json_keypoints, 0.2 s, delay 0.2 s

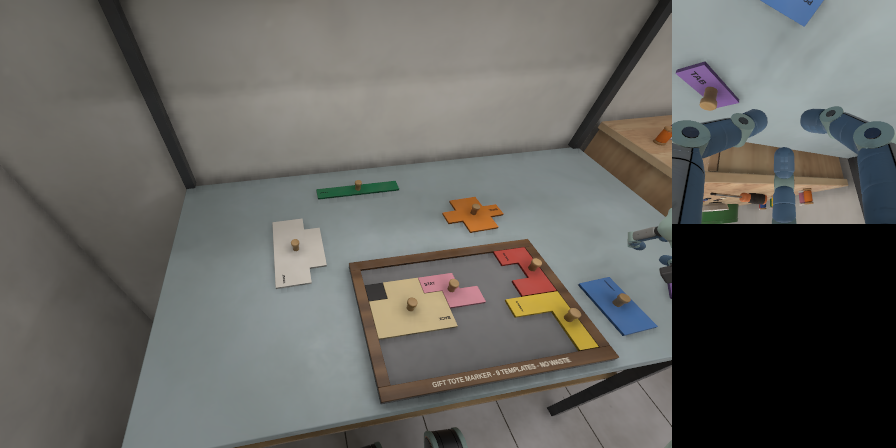R 328 -451 86, 34 -38 -86, 94 12 31, 32, tips 0 -24 146, 21 12 146, -21 12 146. Base. Camera 81 197 528, 67 -12 -73, -17 -99 0
{"arm": {"points": [287.6, -404.8, 189.4, 303.6, -453.8, 78.0, 352.4, -447.5, 94.4], "thumb": [0.0, -23.9, 146.0], "index": [20.7, 12.0, 146.3], "middle": [-20.7, 12.2, 146.3]}, "base": [0.0, 0.0, 0.000]}

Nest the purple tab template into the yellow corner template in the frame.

{"arm": {"points": [270.3, -503.5, 179.8, 251.5, -513.1, 58.9, 303.4, -511.2, 61.8], "thumb": [0.0, -23.5, 146.1], "index": [20.8, 12.0, 146.2], "middle": [-20.2, 11.6, 146.3]}, "base": [0.0, -0.1, 0.000]}
